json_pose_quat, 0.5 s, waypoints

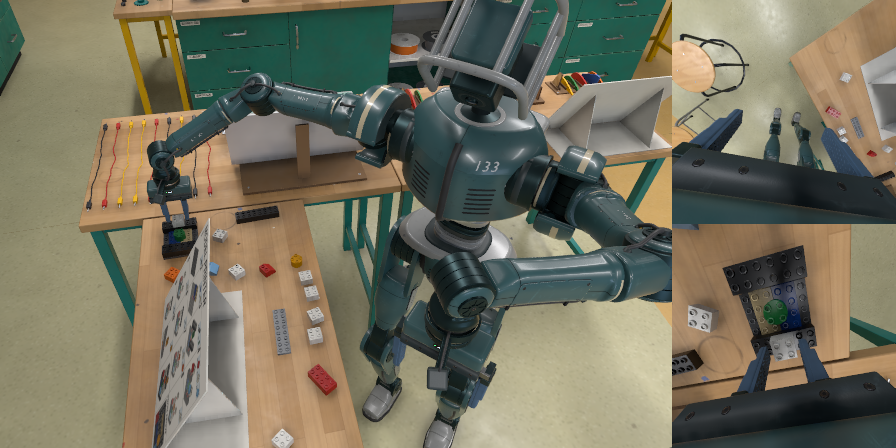R 287 -709 55, 0 0 -100, 72 -69 0, 41. L 530 159 371, 0 0 -100, 0 -100 0, 110. Base. Camera 935 243 1044, -61 -39 -69, -55 84 1
{"right": {"position": [0.287, -0.709, 0.055], "rotation": [0.000, -0.919, -0.394, -0.003], "gripper": 0.041}, "left": {"position": [0.530, 0.159, 0.371], "rotation": [0.000, -1.000, 0.000, 0.000], "gripper": 0.110}, "base": [0.000, 0.000, 0.000]}

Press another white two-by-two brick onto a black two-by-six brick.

{"right": {"position": [0.265, -0.617, 0.084], "rotation": [-0.009, -0.879, -0.476, -0.005], "gripper": 0.046}, "left": {"position": [0.530, 0.160, 0.371]}}
